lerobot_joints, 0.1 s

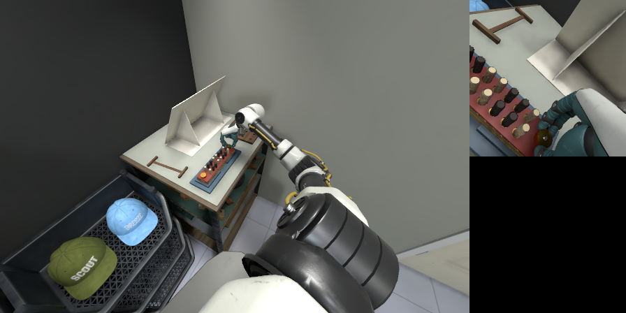R joints 18 54 90 68 -73 -24, 494 -484 65, 0 0 -100, 91 41 0, 16, tips 15 32 124, 24 64 126, 7 62 126, -10 40 64, -21 39 58. Torso joints 378. Base. Head -46 45. Camera 64 -73 603, 48 -50 -72, -72 -70 1
{"j1.pos": 17.7, "j2.pos": 53.6, "j3.pos": 90.4, "j4.pos": 68.1, "j5.pos": -72.7, "j6.pos": -24.4, "grip.pos": 17, "thumb_x.pos": 14.8, "thumb_y.pos": 31.6, "thumb_z.pos": 123.7, "index_x.pos": 24.1, "index_y.pos": 63.7, "index_z.pos": 125.8, "middle_x.pos": 6.5, "middle_y.pos": 62.3, "middle_z.pos": 125.5, "ring_x.pos": -9.6, "ring_y.pos": 40.4, "ring_z.pos": 63.8, "little_x.pos": -21.1, "little_y.pos": 39.5, "little_z.pos": 58.1, "t1.pos": 378.5, "forward.pos": 0.0, "left.pos": 0.0, "turn_left.pos": 0.0, "pan.pos": -45.8, "tilt.pos": 44.6}

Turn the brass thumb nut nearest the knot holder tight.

{"j1.pos": 11.3, "j2.pos": 52.3, "j3.pos": 99.2, "j4.pos": 49.3, "j5.pos": -68.7, "j6.pos": 6.0, "grip.pos": 1, "thumb_x.pos": 17.1, "thumb_y.pos": 51.5, "thumb_z.pos": 117.0, "index_x.pos": 22.2, "index_y.pos": 51.0, "index_z.pos": 121.9, "middle_x.pos": 5.3, "middle_y.pos": 52.3, "middle_z.pos": 120.8, "ring_x.pos": -9.6, "ring_y.pos": 40.4, "ring_z.pos": 60.9, "little_x.pos": -20.1, "little_y.pos": 39.5, "little_z.pos": 55.7, "t1.pos": 378.4, "forward.pos": 0.0, "left.pos": -0.1, "turn_left.pos": 0.0, "pan.pos": -45.8, "tilt.pos": 44.7}
